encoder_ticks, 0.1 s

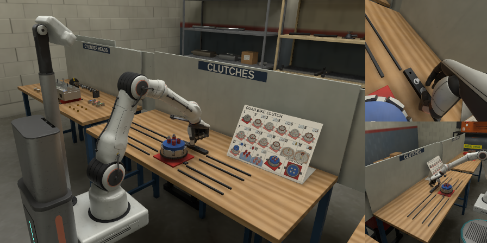R joints -7 20 104 28 28 -57, 689 148 26, 2 1 -100, 88 48 2, 8, tips 24 46 155, 25 88 157, 9 62 105, -14 57 94, -30 56 84. Torso joints 389. Base. Camera -380 -932 755, 62 69 -36, 75 -66 2
1971,2271,3230,2364,2364,1401,8,24,46,155,25,88,157,9,62,105,-14,57,94,-30,56,84,389,0,0,2048

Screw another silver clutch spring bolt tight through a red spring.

1969,2278,3237,2387,2349,1387,8,24,46,155,25,87,157,9,62,105,-15,57,93,-31,56,84,389,0,0,2048
